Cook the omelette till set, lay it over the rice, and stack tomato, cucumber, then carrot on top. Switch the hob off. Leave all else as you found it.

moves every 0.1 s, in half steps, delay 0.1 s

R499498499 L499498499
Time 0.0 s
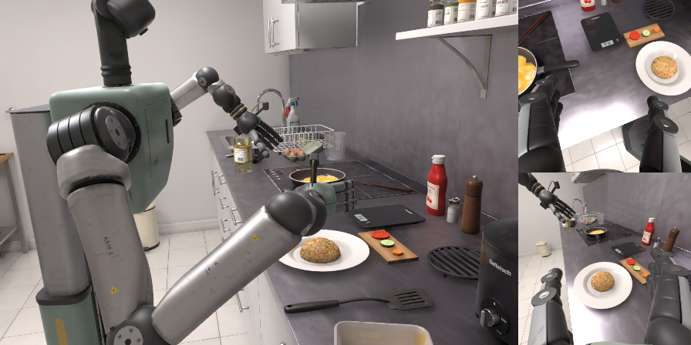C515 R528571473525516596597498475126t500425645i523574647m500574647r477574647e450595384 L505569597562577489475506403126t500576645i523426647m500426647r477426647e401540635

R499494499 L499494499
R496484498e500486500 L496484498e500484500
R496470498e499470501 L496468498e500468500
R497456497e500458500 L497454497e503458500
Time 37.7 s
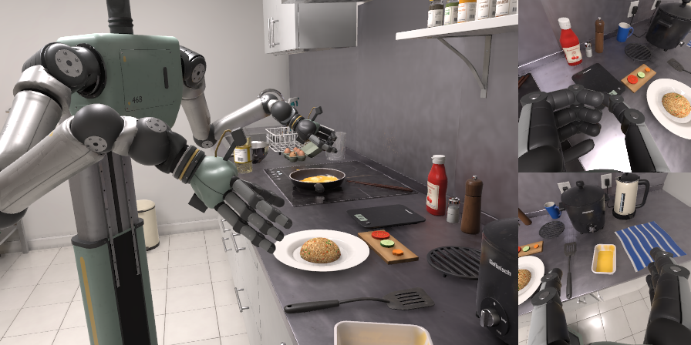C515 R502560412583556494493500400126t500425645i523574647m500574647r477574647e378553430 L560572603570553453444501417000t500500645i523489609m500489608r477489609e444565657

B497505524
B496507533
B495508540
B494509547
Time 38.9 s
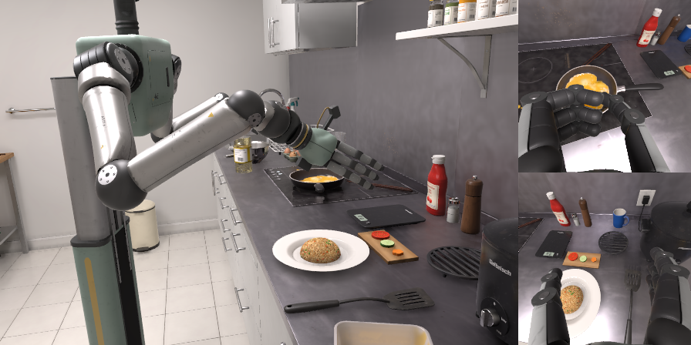C515 R551560486577556530536500407126t500425645i523574647m500574647r477574647e431553449 L521572684584553488486501401000t500500645i523489609m500489608r477489609e393565682

B488516583
B489516584
B489516582
B489515582
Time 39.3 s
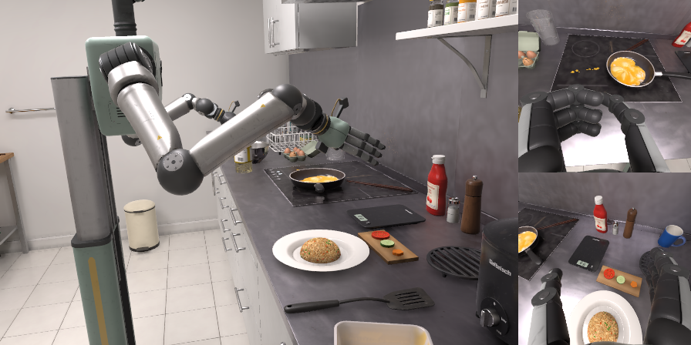C515 R562560536567556548558500419126t500425645i523574647m500574647r477574647e456553470 L484572720584553509511500401000t500500645i523489609m500489608r477489609e361565686

B490515579
B491514575
B491514571
B491513566
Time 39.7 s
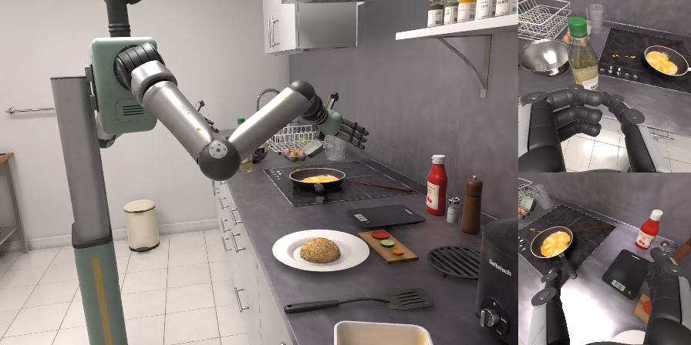C515 R562560584554556563576500435126t500425645i523574647m500574647r477574647e474553495 L442572744580553529534501406000t500500645i523489609m500489608r477489609e330565682

B492512560
B493511554
B494509547
B495508541
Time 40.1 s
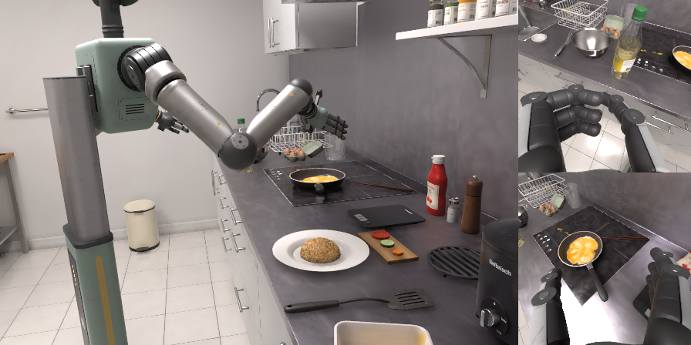C515 R553560620542556572587500450126t500425645i523574647m500574647r477574647e483553516 L406572756573553543550500414000t500500645i523489609m500489608r477489609e308565674

B496506533
B497505525
L500498497 B498503516
B499502508
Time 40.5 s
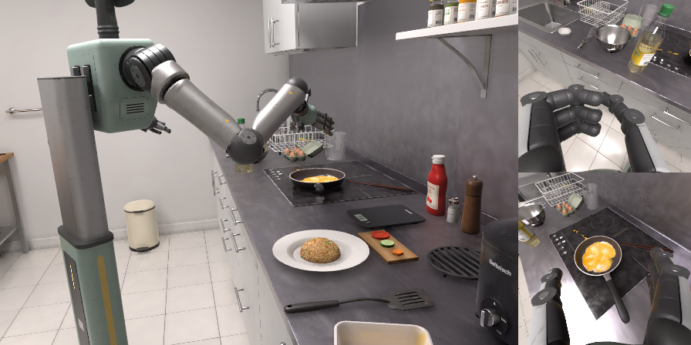C515 R545560641533556576592500460126t500425645i523574647m500574647r477574647e487553530 L384572759568553551560500420000t500500645i523489609m500489608r477489609e295565668

hold
hold
hold
R499504499 L499504499
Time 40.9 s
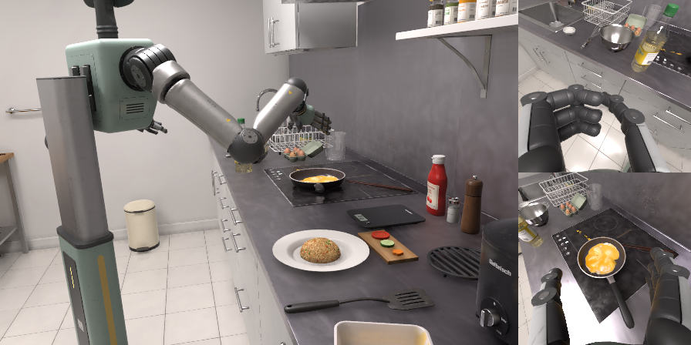C515 R545560642533556576592500460126t500425645i523574647m500574647r477574647e487553531 L383572759567553551560501420000t500500645i523489609m500489608r477489609e294565667

R497516497e501518501 L497516497e501518501
R497532497e501536501 L497532497e500536503
R499544499e501546501 L499544499e501546501
R500552500e496548501 L500552500e503546497
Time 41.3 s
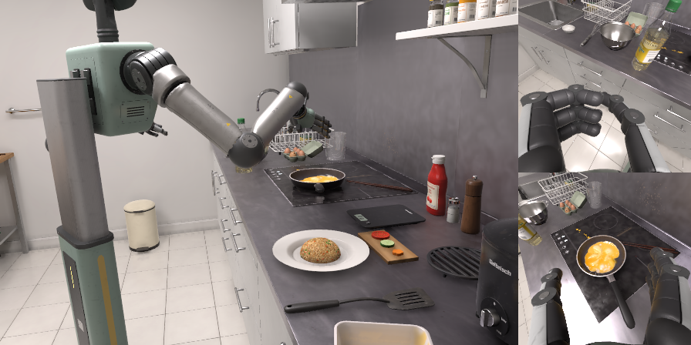C515 R545564642533556576592500460126t500425645i523574647m500574647r477574647e487557530 L383576759567553551560501420000t500500645i523489609m500489608r477489609e294569667

R499548499e497544500 L499548499e503544497
R497542497e499542501 L497542497e501542499
R497536497e501540501 L497536497e500540503
R499538499e501542501 L499538499e500540503
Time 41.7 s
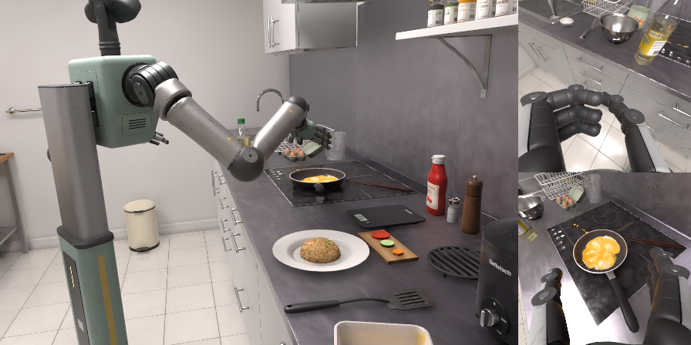C515 R545575642533556576592500460126t500425645i523574647m500574647r477574647e486567530 L383587759567553551560501420000t500500645i523489609m500489608r477489609e295578666

R499538499e503540503 L499538499e501540504
R499538499e503540503 L499538499e501540504
R499528499e506536503 L499526499e498536510
Re506520503 L499512499e498522510
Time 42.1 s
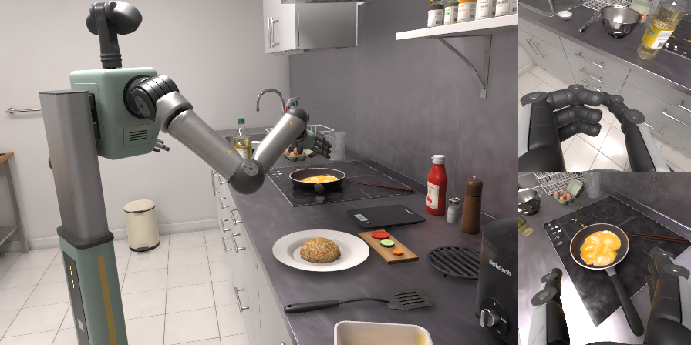C515 R545584642533556576592500460126t500425645i523574647m500574647r477574647e487577531 L383596759567553551560501420000t500500645i523489609m500489608r477489609e295589667

L499502499
L499498499
hold
hold
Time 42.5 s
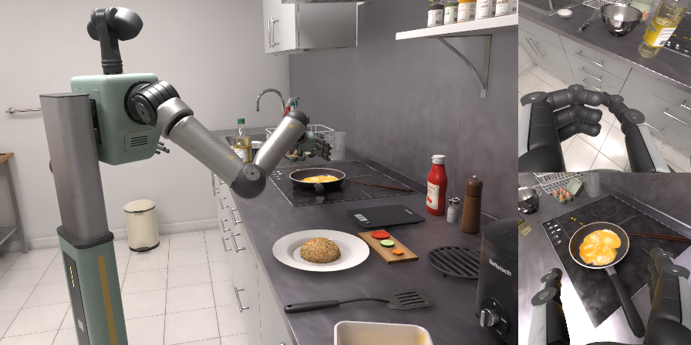C515 R545585642533556576592500460126t500425645i523574647m500574647r477574647e487578531 L383597759567553551560501420000t500500645i523489609m500489608r477489609e294590667

hold
R499500499i500504499r500504499
Ri500512494r500512494
Ri500518490r500518490
Ri500517490r500517490
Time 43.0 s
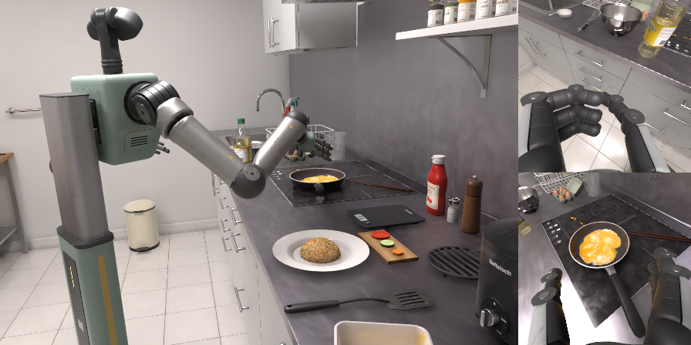C515 R545585642533556576592500460126t500425645i523581644m500574647r477581644e487578531 L383597759567553551560501420000t500500645i523489609m500489608r477489609e294590667

Ri500513491r500513491
Ri500511492r500511492
Ri500509493r500509493
hold
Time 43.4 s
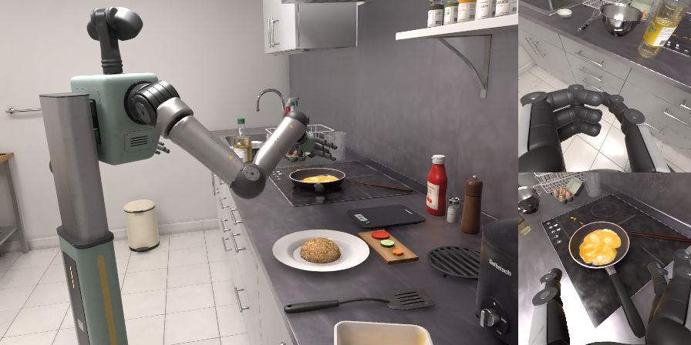C515 R545585642533556576592500460126t500424645i523599632m500574647r477599632e487578531 L383597759567553551560501420000t500500645i523489609m500489608r477489609e294590667

Rt500501500m500499500
R500502483500504500500t500505500m500496500
R505506465499510501500t500508500m500492500
R509508442499514501500t500510500m500491500
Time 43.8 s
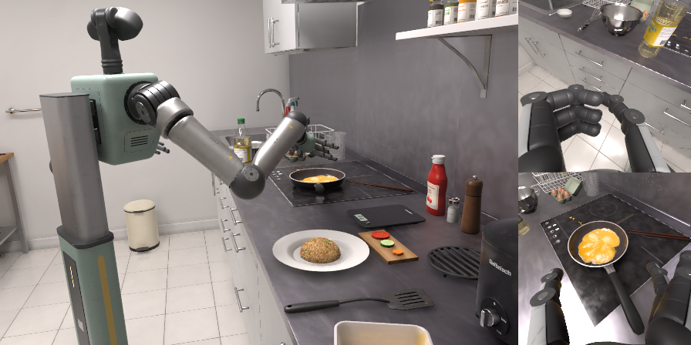C515 R545586640534556575591500458125t500428645i523603629m500570647r477603629e487578530 L383597759567553551560501420000t500500645i523489609m500489608r477489609e294590667

R512512423499520501500t500510500m500490500
R514516407499524501500t500509500m500490500
R517518399497526503500t500507499m500489499
R518518397497528503500t500506499m500489499
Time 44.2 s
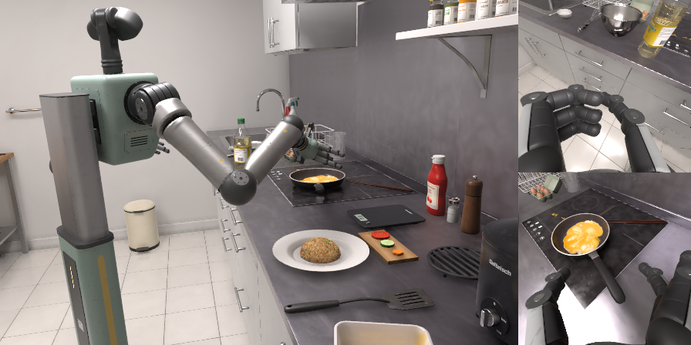C515 R548589622545558568583501445101t500439646i523603629m500558647r477603629e481578518 L383597759567553551560501420000t500500645i523489609m500489608r477489609e294590667

R518518397496528501500t500506500m500489500
R518520397496528501500t500507500m500490500
R518520397497528503500t500508500m500489500
R518518397497528503500t500509500m500489500
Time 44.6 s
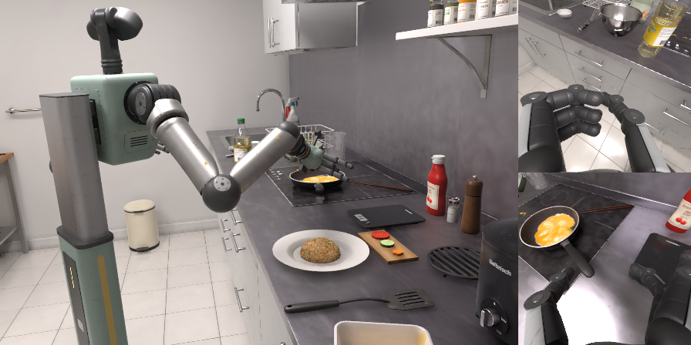C515 R554594597558560555568501427078t500447645i523603629m500543646r477603629e468579505 L383597759567553551560501420000t500500645i523489609m500489608r477489609e294590668

R518518397496528501500t500509500m500488500
R518520397496528501500t500509500m500488500
R518520397497528503500t500509500m500488500
R520520396496530504500t500509500m500488500
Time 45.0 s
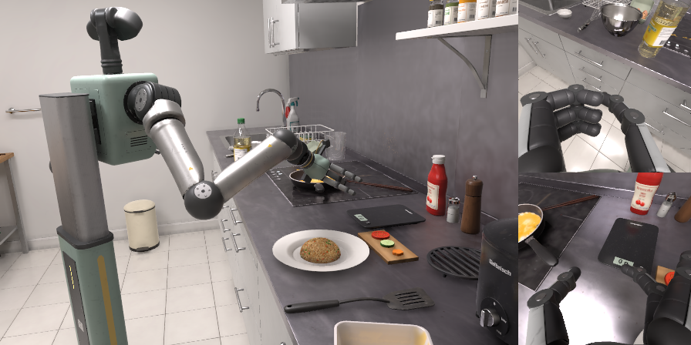C515 R558598574567563540552500415055t500456645i523603629m500529647r477603629e458581500 L383597759567553551560501420000t500500645i523489609m500489608r477489609e294590668

R518520397496530504500t500509500m500488500
R518518397496528501500t500510500m500493500e468502486
R520518396496528501500t500511500m500495500e471500486
R520516396496528501500t500512500m500496500e475510499
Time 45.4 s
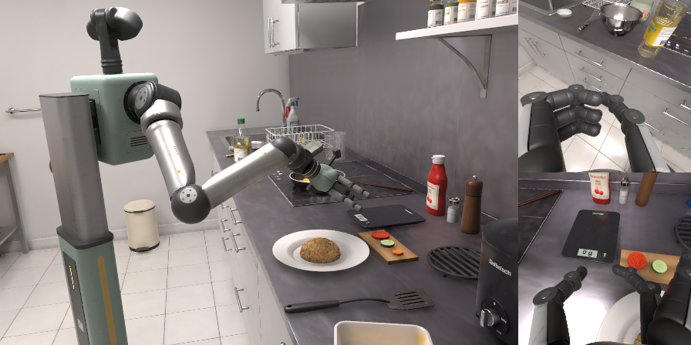C515 R563602551572565524533498406034t500467645i523603629m500518647r477603629e451581497 L383597759567553551560501420000t500500645i523489609m500489608r477489609e295590668

R520518399497528503500t500513499e478526518
R517518410497526503500t500512499e484526521
R513514421496522501500t500506498i500499501m500491497r500499501e491528525
R510510441497518500500t500501500i500500499m500499500r500500499e495522521
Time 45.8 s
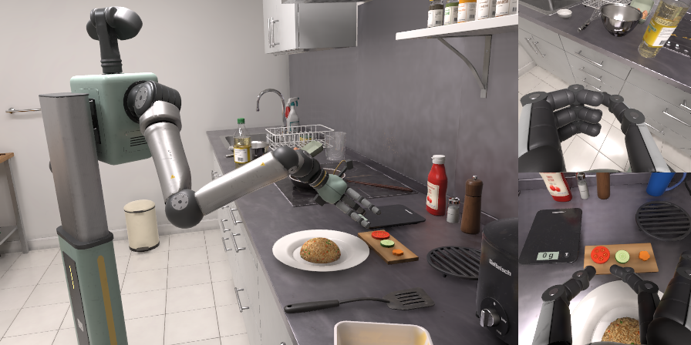C515 R566606533574567510517496401019t500479645i523603629m500515646r477603629e448585500 L383597759567553551560501420000t500500645i523489609m500489608r477489609e295590667

R505506462499512501500t500502500i500500499m500502500r500500499e498510510
R502502479t500503499i500499500m500497499r500499500
R500498492499502499500t500510497i500498502m500486494r500498502
Rt500501501i500501500m500502501r500501500
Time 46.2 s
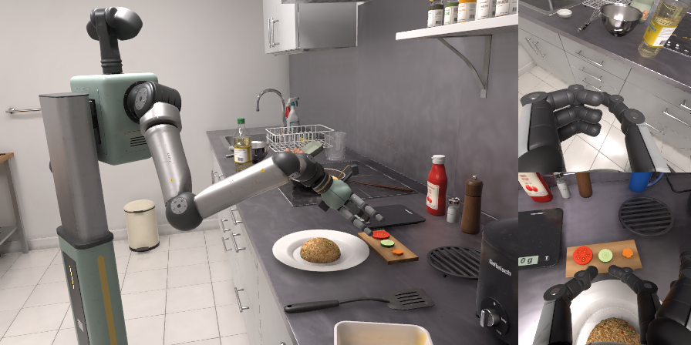C515 R568607525574567504509495401008t500483644i523601630m500509644r477601630e447588502 L383597759567553551560501420000t500500645i523489609m500489608r477489609e295590668

Rt500500501i500501500r500501500
Ri500501499r500501499
Rt500499501
R499498501
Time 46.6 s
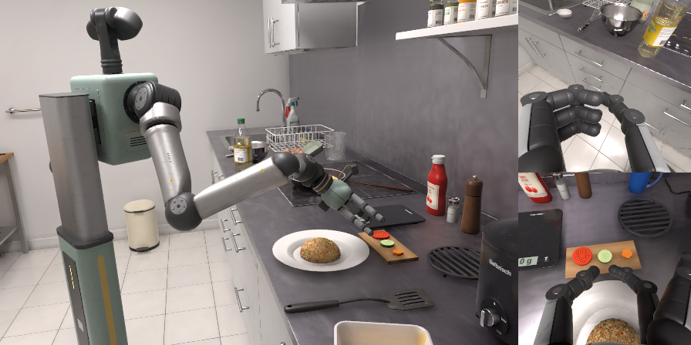C515 R568607526574567504509495401014t500483645i523602630m500515646r477602630e447588502 L383597759567553551560501420000t500500645i523489609m500489608r477489609e295590668

hold
R499498501
hold
hold
R511506500501500501500
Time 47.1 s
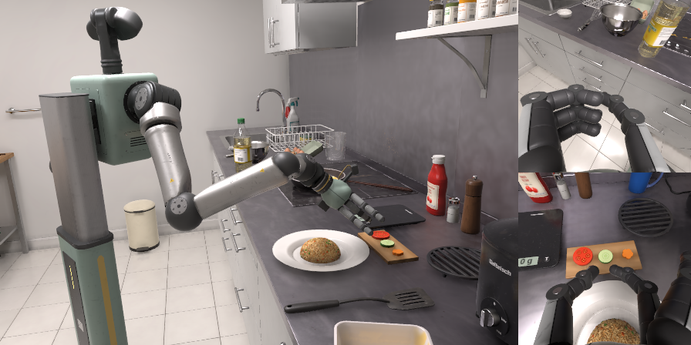C515 R568607526574567504509495401015t500483645i523602629m500515647r477602629e447588502 L383597759567553551560501420000t500500645i523489609m500489608r477489609e295590668

R528514501501500504500
R547522500500502506500
R561528500498502507500
R571532502500500508500
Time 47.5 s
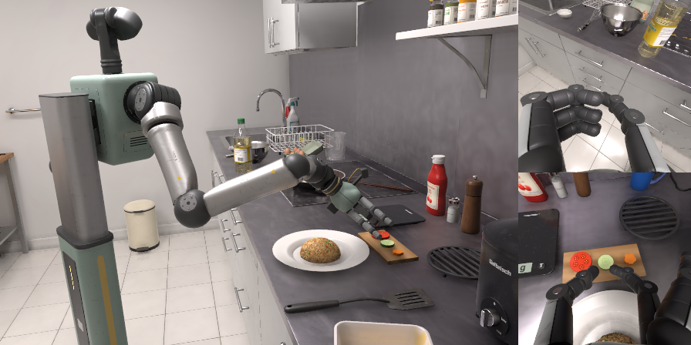C515 R576611526572569503509496400015t500483645i523602629m500515647r477602629e453587503 L383597759567553551560501420000t500500645i523489609m500489608r477489609e295590668

R574534502500500508500e572470515
R561538500500500508500e559472513
R540536498
R518532499
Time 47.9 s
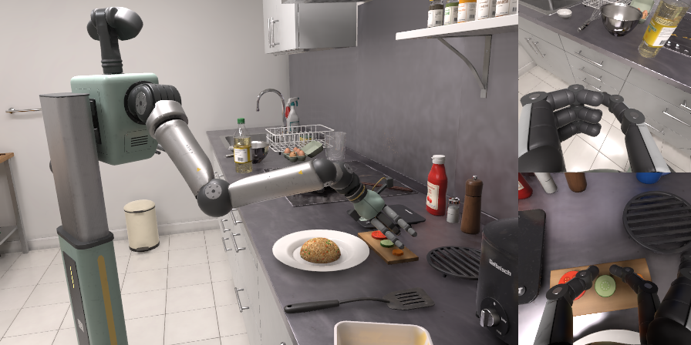C515 R590620527567574503509496401015t500483645i523602629m500515647r477602629e467581507 L383597759567553551560501420000t500500645i523489609m500489608r477489609e295590668

R501524499500502500500
R494512500
hold
hold
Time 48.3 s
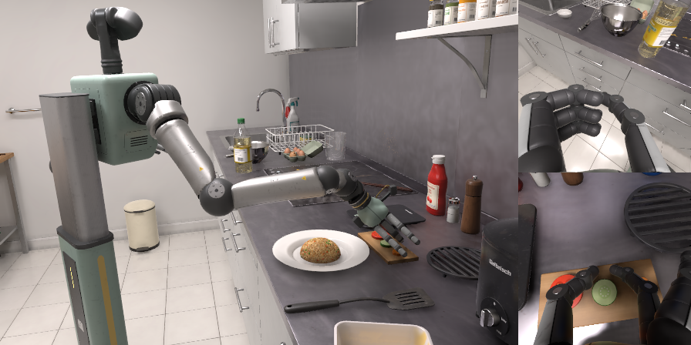C515 R591625527567574503509496400015t500483645i523602629m500515647r477602629e468581508 L383597759567553551560501420000t500500645i523489609m500489608r477489609e294590667

hold
R499500499
R499502499
R497504500
hold
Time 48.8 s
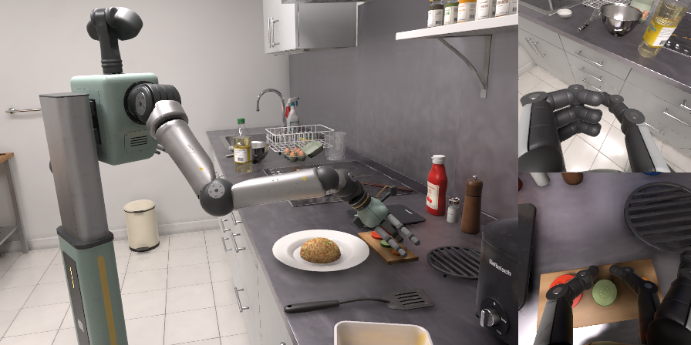C515 R591625527567574503509496400015t500483645i523602629m500515647r477602629e468581508 L383597759567553551560501420000t500500645i523489609m500489608r477489609e295590667

R497502500
R499504499
R499506499
R499504501
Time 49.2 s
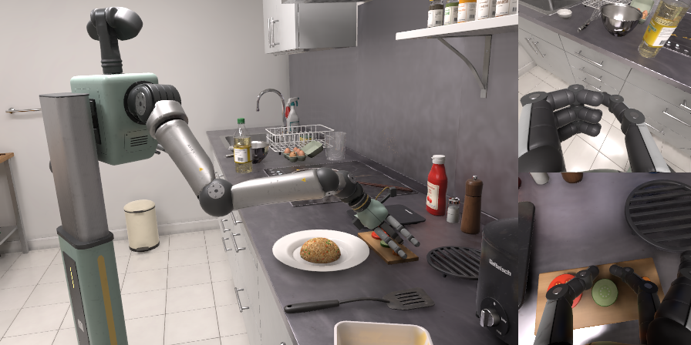C515 R591626527567574503509496400015t500483645i523602629m500515647r477602629e468582508 L383597759567553551560501420000t500500645i523489609m500489608r477489609e295590667

R497498500
R497498500
hold
hold
hold
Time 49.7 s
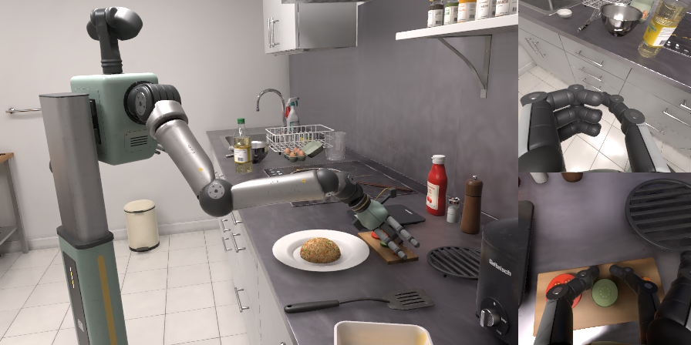C515 R591627527567574503509496400014t500483645i523602629m500515647r477602629e468582508 L383597759567553551560501420000t500500645i523489609m500489608r477489609e295590667

hold
R494496500499498501500
R489496500
R480496497
R475498494
R475498491
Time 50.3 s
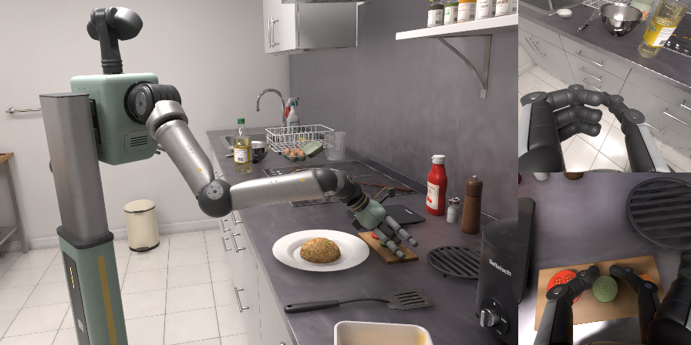C515 R588626527566575503509496401014t500483645i523602629m500515647r477602629e465583507 L383597759567553551560501420000t500500645i523489609m500489608r477489609e295590667

R478498491
R483498494
R487498495
hold
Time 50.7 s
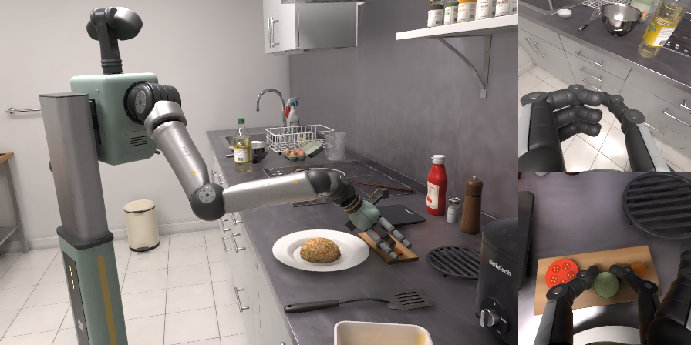C515 R585626525566575503509496401014t500483645i523602629m500515647r477602629e462584506 L383597759567553551560501420000t500500645i523489609m500489608r477489609e295590667

hold
hold
hold
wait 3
R500484497
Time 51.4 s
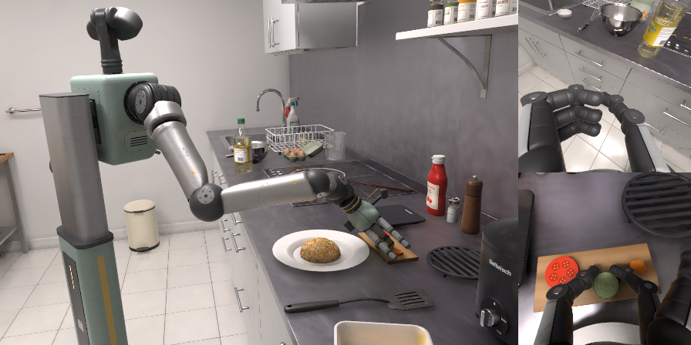C515 R584626525566575503509496401014t500483645i523602629m500515647r477602629e462584506 L383597759567553551560501420000t500500645i523489609m500489608r477489609e295590668

R502472496500500497500
R489466486499498496500
R470468471500496494500e471496475
R452462455502492493500
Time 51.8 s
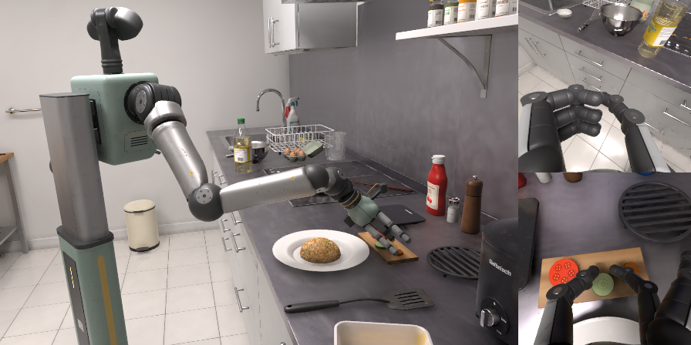C515 R583621523568573503510495401014t500483645i523602629m500515647r477602629e461583505 L383597759567553551560501420000t500500645i523489609m500489608r477489609e295590668

R443460446502490490500
R445460445502492490500
R453466453502494490500
R466476467502494493500
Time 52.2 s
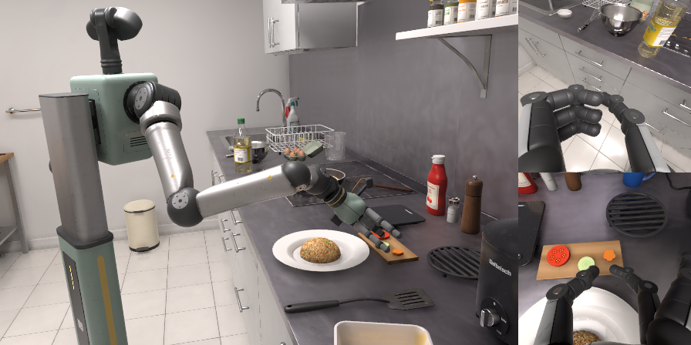C515 R571612510573568509516495401014t500483645i523602629m500515647r477602629e447584498 L383597759567553551560501420000t500500645i523489609m500489608r477489609e295590668

R477484478
R489490488
hold
hold
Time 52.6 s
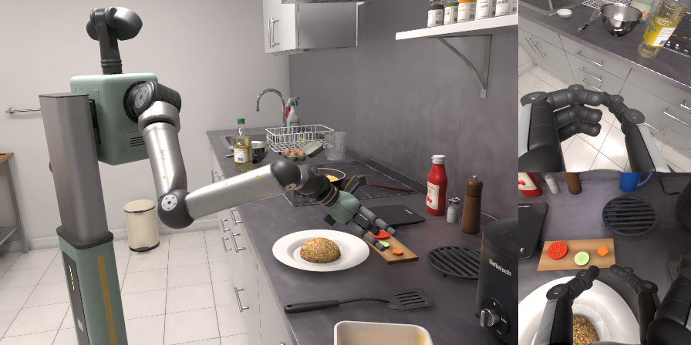C515 R568610508574567510518495402014t500483645i523602629m500515647r477602629e444584497 L383597759567553551560501420000t500500645i523489609m500489608r477489609e295590668

R514504503t500502500m500498500
R531510506500500503500t500501500m500499500
R548518510500500506500t500503499i500498502m500497499r500498502e550480500
R563524512498500507500t500502500i500501500m500499500r500501500
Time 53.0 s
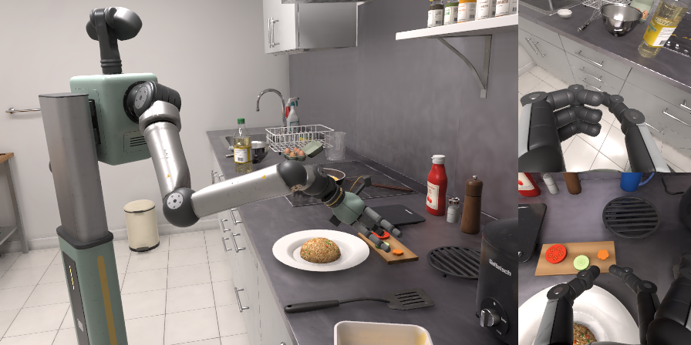C515 R573611509573568510518496402012t500484645i523602629m500514647r477602629e447583497 L383597759567553551560501420000t500500645i523489609m500489608r477489609e295590668

R576528513497500508500t500501500m500499500
R579530513498500510500t500502499i500498502m500497499r500498502
R562534510498502507500t500501500i500499500m500499500r500499500
R539536507498502504500i500499501m500498499r500499501
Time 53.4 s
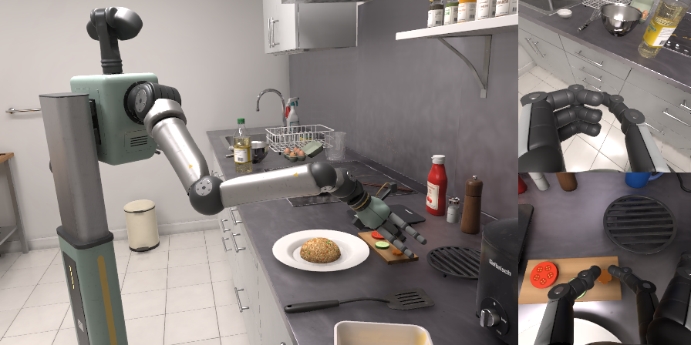C515 R589618512568573510518496402008t500486644i523602630m500512646r477602630e463577500 L383597759567553551560501420000t500500645i523489609m500489608r477489609e295590668

R514532503t500501500i500498502r500498502
R500524500i500496503m500498500r500496503
R494514500500500500500t500501500i500496503m500499500r500496503
Ri500497502m500499500r500497502
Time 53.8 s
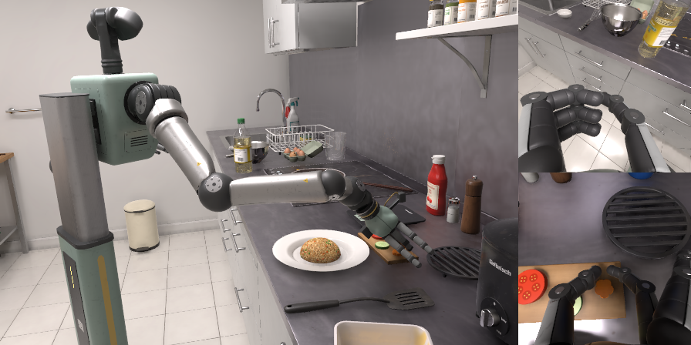C515 R592626512567574509518496402006t500487645i523598633m500510646r477598633e469576503 L383597759567553551560501420000t500500645i523489609m500489608r477489609e294590667

R497498500i500505496m500501500r500505496
Rt500501500i500502498m500498500r500502498
Ri500504497m500501501r500504497
Rt500501500i500501500m500499500r500501500
Ri500502498m500501501r500502498
R497500500
R499504499
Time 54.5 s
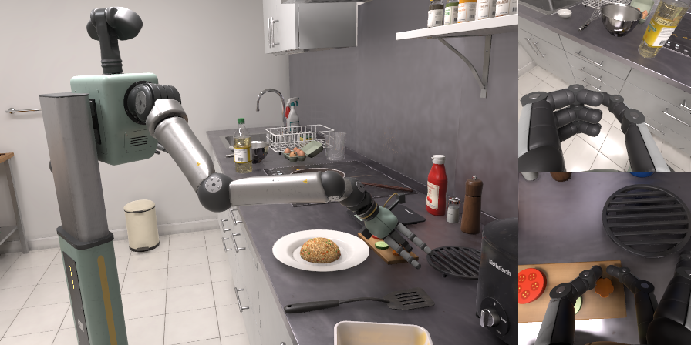C515 R592626512567574509518496402005t500488645i523602630m500511647r477602630e468576503 L383597759567553551560501420000t500500645i523489609m500489608r477489609e295590668

R499504499t500499500
R499502501
R499502501
R497504500
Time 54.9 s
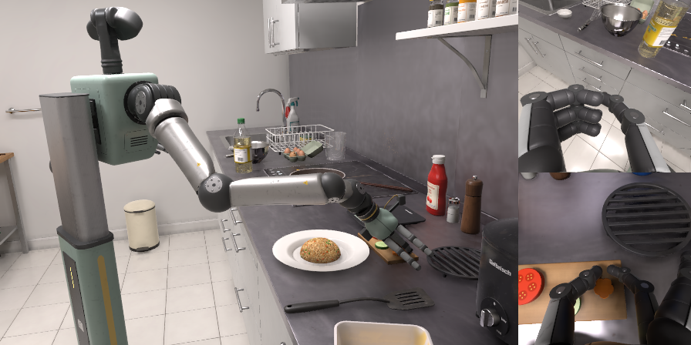C515 R592627512567574509518496402005t500488644i523602629m500511647r477602629e468577503 L383597759567553551560501420000t500500645i523489609m500489608r477489609e295590668

R497498500t500499501
hold
hold
hold
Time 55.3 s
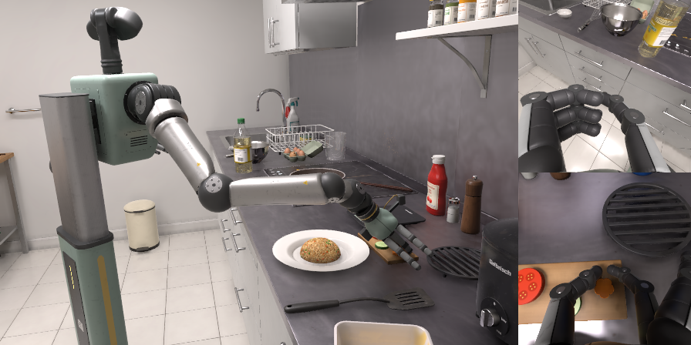C515 R592627512567574509518496402006t500488645i523603629m500511647r477603629e469577503 L383597759567553551560501420000t500500645i523489609m500489608r477489609e295590668

Rt500499501
hold
R496498498
R492496497
R485496495499500501500
R478496494
R475498491
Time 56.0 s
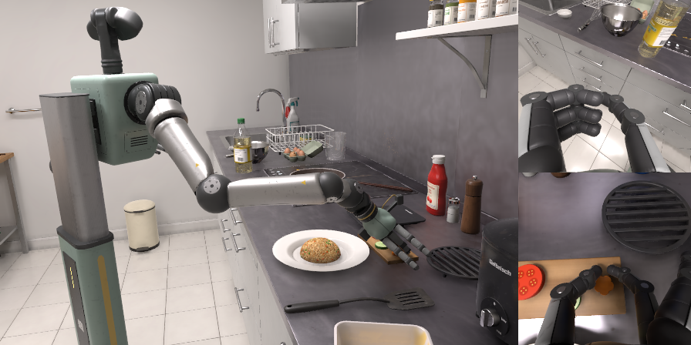C515 R589626511566574508518495402006t500487646i523603629m500511647r477603629e466577502 L383597759567553551560501420000t500500645i523489609m500489608r477489609e295590668

R475498491
R478498491t500500499
R483498494
R489498497
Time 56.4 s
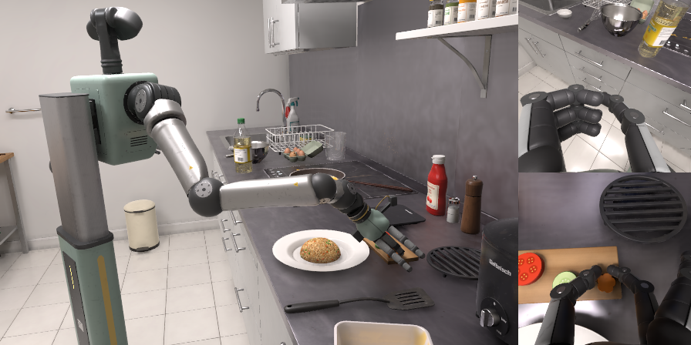C515 R585626510566574508518495402006t500487645i523603629m500511647r477603629e462579501 L383597759567553551560501420000t500500645i523489609m500489608r477489609e295590668

R493498498
hold
hold
R501484499
R503470500
